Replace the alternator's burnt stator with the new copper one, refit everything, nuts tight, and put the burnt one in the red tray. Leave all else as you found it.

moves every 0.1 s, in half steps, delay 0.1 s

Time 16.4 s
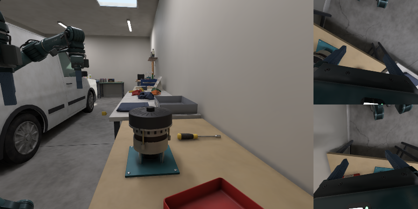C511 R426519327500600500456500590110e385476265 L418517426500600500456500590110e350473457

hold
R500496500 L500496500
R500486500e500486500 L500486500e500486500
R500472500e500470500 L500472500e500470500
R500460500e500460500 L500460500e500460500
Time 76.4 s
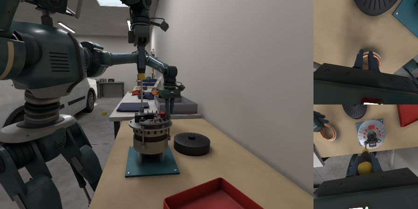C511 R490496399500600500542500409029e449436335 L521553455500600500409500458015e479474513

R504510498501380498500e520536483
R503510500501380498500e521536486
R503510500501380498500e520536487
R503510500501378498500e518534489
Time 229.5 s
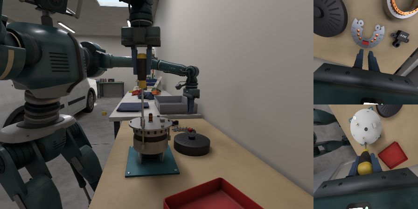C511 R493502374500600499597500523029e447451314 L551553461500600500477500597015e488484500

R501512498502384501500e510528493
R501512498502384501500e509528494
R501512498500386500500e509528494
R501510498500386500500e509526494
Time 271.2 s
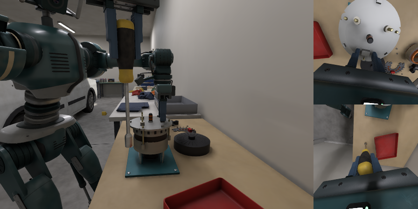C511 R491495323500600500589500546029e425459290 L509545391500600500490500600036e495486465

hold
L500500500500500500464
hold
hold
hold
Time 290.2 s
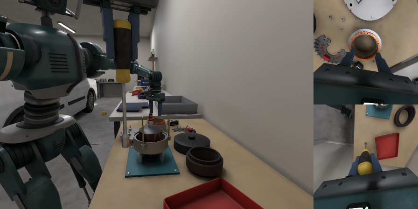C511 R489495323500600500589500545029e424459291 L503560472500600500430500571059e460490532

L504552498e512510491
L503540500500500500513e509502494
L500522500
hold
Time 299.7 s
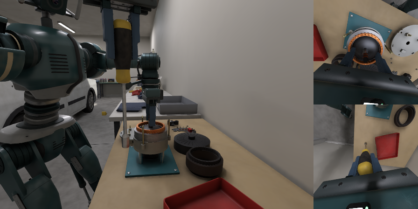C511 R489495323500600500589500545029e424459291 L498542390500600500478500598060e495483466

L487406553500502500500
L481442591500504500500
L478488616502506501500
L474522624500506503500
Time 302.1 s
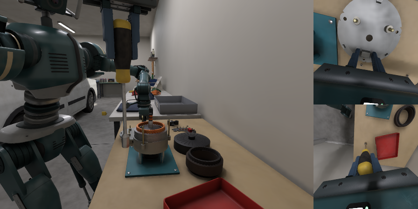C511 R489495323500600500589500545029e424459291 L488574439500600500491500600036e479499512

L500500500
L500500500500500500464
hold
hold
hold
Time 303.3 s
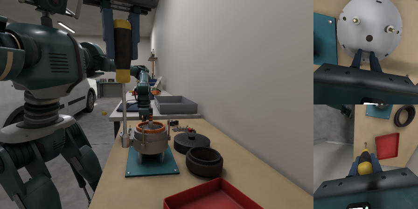C511 R490495323500600500589500545029e424459291 L488571439501600500491500600024e479497513

L500378500
L500366500499500502500
L498368499
L500368497
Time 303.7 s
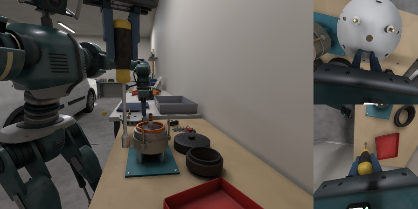C511 R490495323500600500589500545029e424459291 L488542440500600500491500600024e479485515

L502370494
L513380472e519442469
L525404444
L538448413
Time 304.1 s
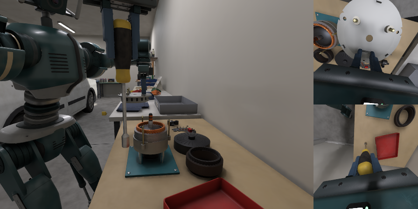C511 R489495323500600500589500545029e424459291 L490519436500600500491500600024e483474508

L546494392
L548524386
L550534385
L546536389
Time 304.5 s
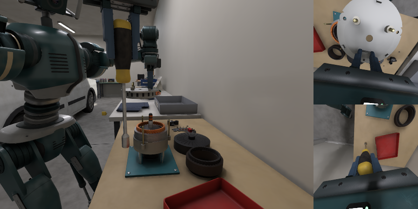C511 R490495323500600500589500545029e424459291 L499519413500600501491499600024e493474484

L544532395
L536524419
L525518444
L512508474
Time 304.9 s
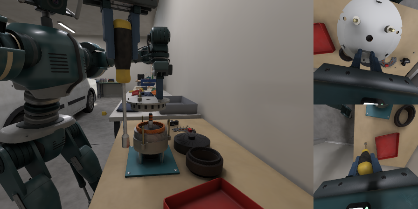C511 R490495323500600500589500545029e424459291 L508526392500600500491500600024e495477466

hold
hold
hold
L500524500502498504500
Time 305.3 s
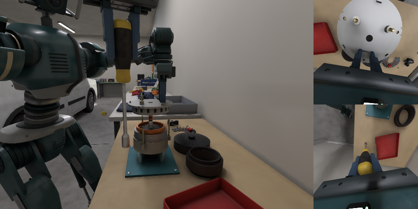C511 R490495323500600500589500545029e424459291 L509526391500600500491500600024e495477465

L500548500502498507500
L500556500
L500548503e501516498
L499538502
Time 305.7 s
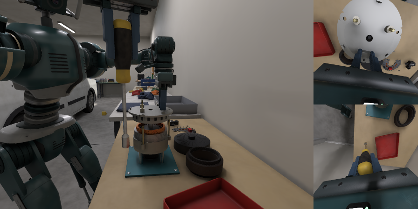C511 R490495323500600500589500545029e424459291 L509536391498600501490499600024e495482464

L499528502
L500522500
L500518500
L500514500
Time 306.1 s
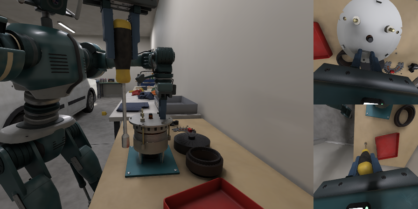C511 R490495323500600500589500545029e424459291 L509543391498600501491499600024e495484465

L500512500
L498506499
L500502500
hold
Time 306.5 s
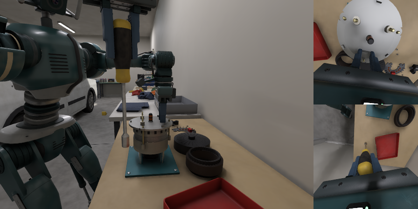C511 R489495323500600500589500545029e424459291 L509545391498600501490499600024e495485465

L500502500
L500496500
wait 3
L500500500500500500512
hold
hold
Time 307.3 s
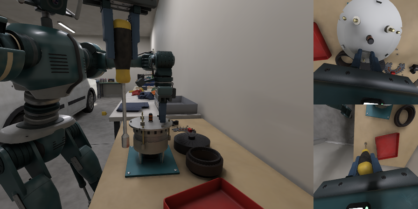C511 R489495323500600500589500545029e424459291 L509545391499600501491499600032e495485465

hold
hold
hold
L498472499
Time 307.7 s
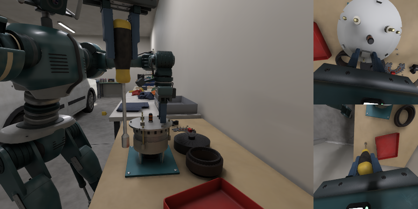C511 R489495323500600500589500545029e424459291 L509545391498600501490499600036e495485465

L500440500
L499408512
L498398529502492501484
L500434560500454500500
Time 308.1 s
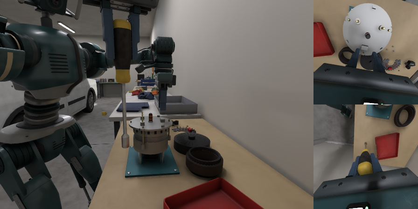C511 R489495323500600500589500545029e424459291 L509525395498600501484499599027e495477467

L498490589501414498500
L498534609503398500500
L496554618503398500500
L498562619501402498500
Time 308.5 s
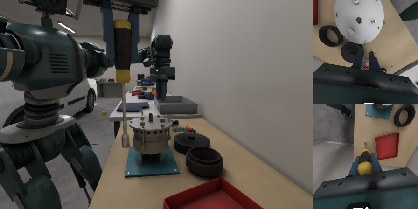C511 R489495323500600500589500545029e424459291 L508531416498600501428498569020e492478489

L496562618501404498500
L496564618501402498500e451518601
L498564619501402498500e445518596
L498562619501402498500
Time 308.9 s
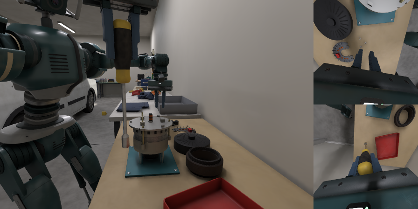C511 R489495323500600500589500545029e424460291 L508544441499600500400499504020e481483511

L496562618500404500500
L498562616500404500500
L498562616501402498500
L496562618503402500500
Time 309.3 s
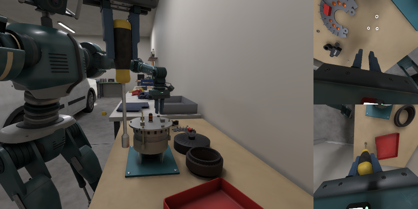C511 R489495323500600500589500545029e424459291 L507560470500600500429500430020e466488528

L498562619501402498500
L499558614501406498500
L499554607500412500500
L499544584500430500500
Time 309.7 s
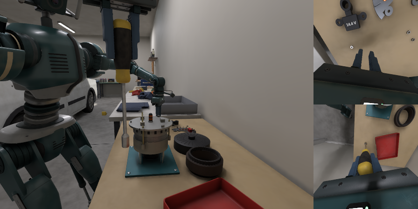C511 R489495323500600500589500545029e424459291 L507571491499600500482500402020e453489536

L499530557501452498500
L499514527501476498500
L498504509
hold
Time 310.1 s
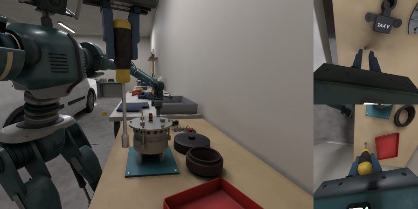C511 R489495323500600500589500545029e424459291 L507575499500600500505500400020e450489538

L500500500
L500502500500498500500
L500510500500482500500
L502520501500466500500
L502526501500458500500
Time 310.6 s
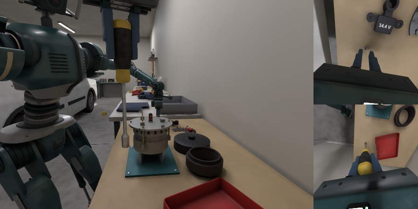C511 R489495323500600500589500545029e424459291 L507576499500600500514500401020e450490537

L500526500500458500500
L500526500500474500500
L500524500500490500480
L500514500
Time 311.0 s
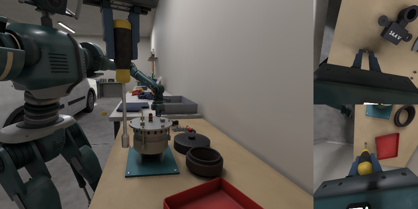C511 R489495323500600500589500545029e424459291 L507583499500600500537500407018e452491536

hold
hold
hold
hold
L501474498
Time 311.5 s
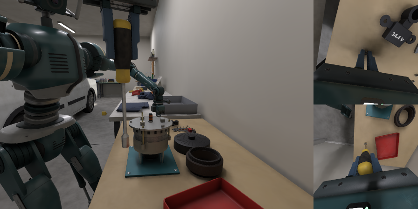C511 R489495323500600500589500545029e424459291 L507583499500600500537500407009e452491536

L499442494
L496414475500498500500
L495406451500494500500
L491416423500488500500e518486493
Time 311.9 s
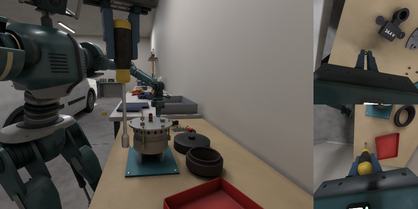C511 R489495323500600500589500545029e424459291 L507567494500600500539500408009e450488538

L488434403500482503500e542490481
L486448389502480501500
L487456385500480500500
L487458385500480500500
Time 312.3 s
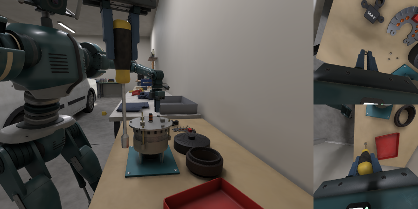C511 R490495323500600500589500545029e424459291 L504556474500600501550501413009e461487532

L486456382499480502500
L486456382500480500500e576490432
L487458385500480500500e574482425
L487458385498480499500
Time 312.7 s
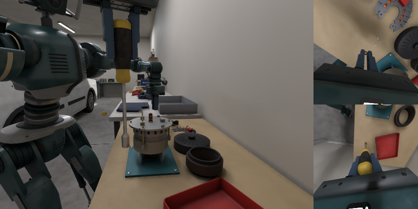C511 R489495323500600500589500545029e424460291 L501545446500600501563501423009e477485517

L487458385498478499500
L486458386500478500500
L487458385499480502500
L488458386499482502500
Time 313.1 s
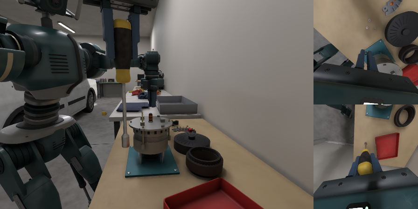C511 R489495323500600500589500545029e424460291 L498536421500600501575501433009e490482495

L487456385498480499500
L487456385498480499500
L485460384498480499500
L486468382500478500500
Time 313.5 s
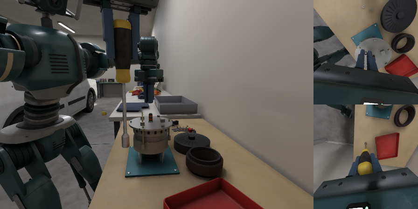C511 R489495323500600500589500545029e424460291 L495528399499600500583501444009e495477471

L487484385498476499500
L488524403498474499500
L493564432498474499500
L499572464498482499500
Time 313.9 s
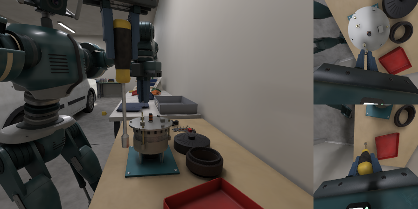C511 R489495323500600500589500545029e424460291 L492528376500600501592501460009e493478450

L501556488498490499500
L500532500
L499510502500498500500
hold
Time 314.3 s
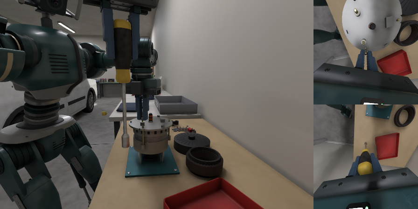C511 R489495323500600500589500545029e424460291 L492538373500600500594500466009e493482449

hold
L502512501500496500500
L502524501500492500500
L502526501
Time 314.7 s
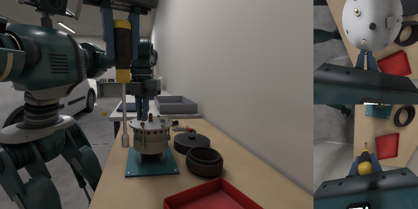C511 R489495323500600500589500545029e424460291 L492540373500600500595500469009e493483449

L500518500
L500514500
L500512500
L500508500
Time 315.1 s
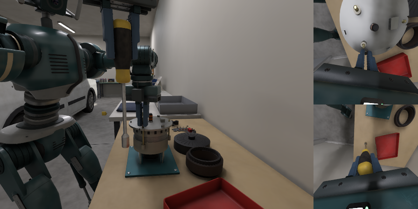C511 R489495323500600500589500545029e424460291 L492544373500600500595500470009e493485449

hold
hold
L499504502500548500500
L499504502500596500500
L499504502502618501500
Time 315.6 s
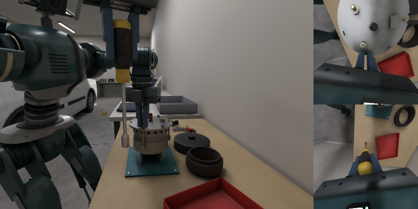C511 R489495323500600500589500545029e424460291 L492544373500600499586500449009e493485449

L499504502502620501500
L500504503502620501500
L500504503500618500500
L502504501500618500500
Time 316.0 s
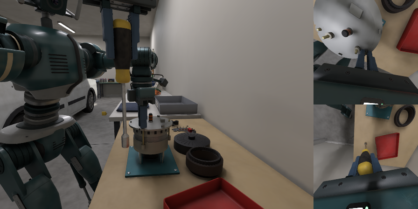C511 R489495323500600500589500545029e424460291 L492544374500600500506500400009e493485449

L502504501500620500500
L502504501502620501500
L502504501500618500500
L502504501500620500500
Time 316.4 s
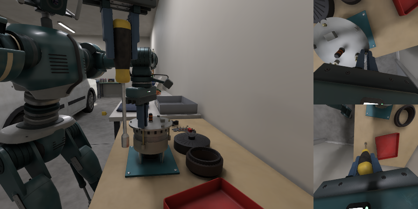C511 R489495323500600500589500545029e424460291 L492544374500600500435500424009e493485449

L500504500500620500500
L500504500502618501500
L500504500502618501500
L500504500500618500500
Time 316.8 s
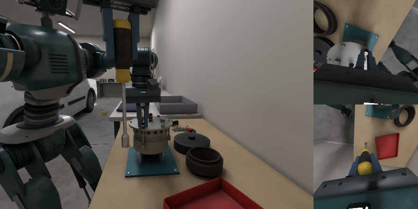C511 R489495323500600500589500545029e424460291 L492544374500600500400500501009e493485449

L500504500500618500500
L500504500500620503500
L500504500502620501500
L500504500502618501500
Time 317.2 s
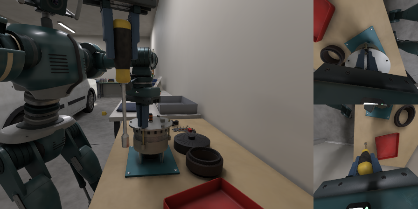C511 R489495323500600500589500545029e424460291 L492544374500600500437500577009e493485449

L500504500502618501500
L498504499502618501500
L498504499500618500500
L498504499500620503500
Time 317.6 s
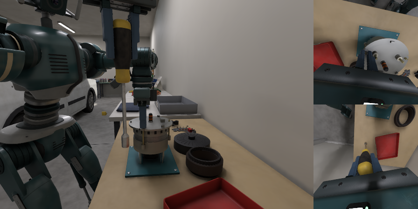C511 R489495323500600500589500545029e424460291 L492544374500600500518500598009e493485449

L500504500502618501500
L499504502502620501500
L499504502500612500500
L499500502502570501500
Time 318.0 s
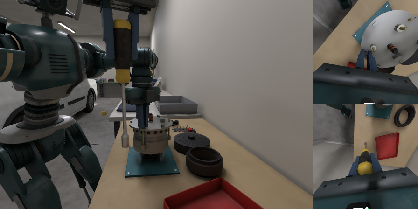C511 R489495323500600500589500545029e424460291 L492544373500600500591500541009e493485449

L499496502502526501500
L499494502
hold
hold
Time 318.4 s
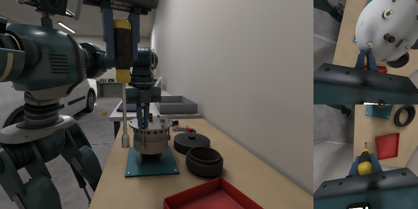C511 R490495323500600500589500545029e424460291 L492544373500600500595500531009e493485449

L499500502500500500500
hold
hold
hold
L500500500500500500500
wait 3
L500500500500500500510
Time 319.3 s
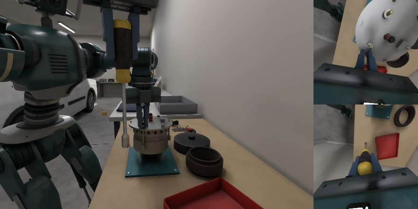C511 R489495323500600500589500545029e424460291 L492544373500600499595500531009e493485449

L500500500500500500505
hold
hold
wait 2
L499468502
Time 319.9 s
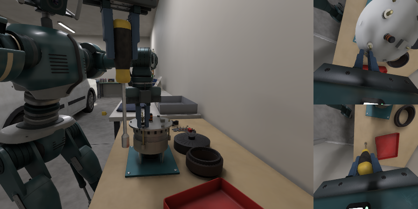C511 R489495323500600500589500545029e424460291 L492544373500600499595500531014e493485449

L501434506502500501500
L506406522
L511398541500494500506
L521422568500462500500
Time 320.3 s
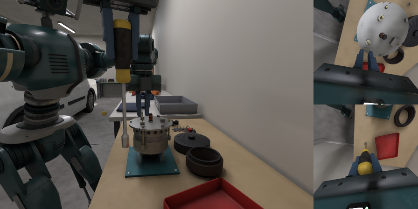C511 R489495323500600500589500545029e424460291 L493529376500600500595500531014e493476454

L528460592500428500500
L534498611500410500500
L535526617502410501500
L535542617502416501500
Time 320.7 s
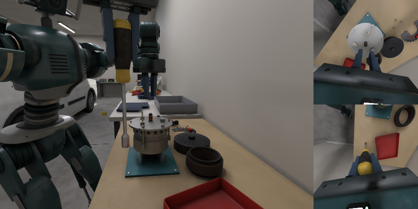C511 R489495323500600500589500545029e424460291 L500523397500600499567500575020e494475475

L536546615500418500500
L533548613500420500500
L533554613502420501500e468522596
L532566607502416501500e464520583
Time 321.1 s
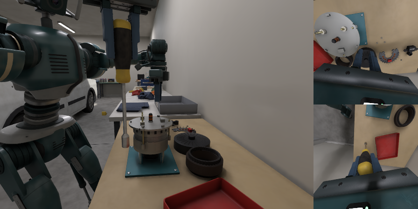C511 R489495323500600500589500545029e424459291 L508534425500600500503500600020e488481498

L529576597501412498500
L526592585501408498500
L522602567500408500500
L515612546500414500500
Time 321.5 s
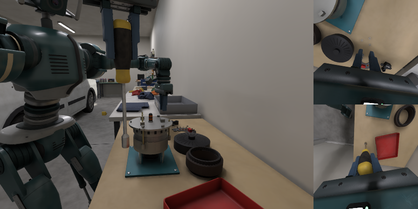C511 R489495323500600500589500545029e424460291 L513551442500600500447500585020e482488511

L508610529501422498500
L503590512501440498500
L502560504501460498500
L502530501500480500500
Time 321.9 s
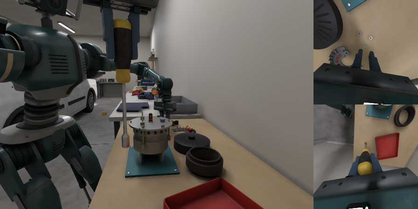C511 R489495323500600500589500545029e424460291 L515572447500600500412500548020e481496511

hold
hold
hold
Re500492497 L500520500e501500496
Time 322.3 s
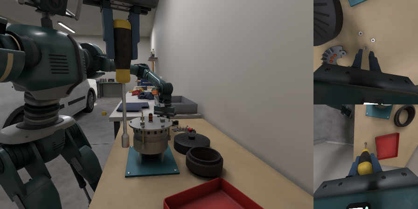C511 R489495323500600500589500545029e424460291 L515574447499600500410499543020e481497511

L499540502
L497544500501498498500
L498534499
L501516498498500499500
